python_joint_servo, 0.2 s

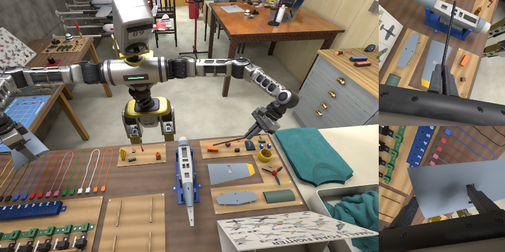R joints 124 72 -112 94 101 -100 70, 417 -414 271, 0 0 -100, -74 -67 0, 97. L joints 114 74 -113 62 128 -96 -91, 438 475 254, 8 -53 -84, -99 -15 0, 5. Torso joints 476. Base. Camera 913 159 851, -68 8 -72, 12 99 0
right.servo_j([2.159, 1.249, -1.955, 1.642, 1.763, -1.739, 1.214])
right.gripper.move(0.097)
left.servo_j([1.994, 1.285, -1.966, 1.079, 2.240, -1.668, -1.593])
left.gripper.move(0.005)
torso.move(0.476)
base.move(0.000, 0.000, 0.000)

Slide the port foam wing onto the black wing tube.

right.servo_j([2.096, 1.198, -1.941, 1.744, 1.775, -1.664, 1.273])
left.servo_j([1.868, 1.257, -1.965, 1.083, 2.271, -1.572, -1.671])
left.gripper.move(0.000)
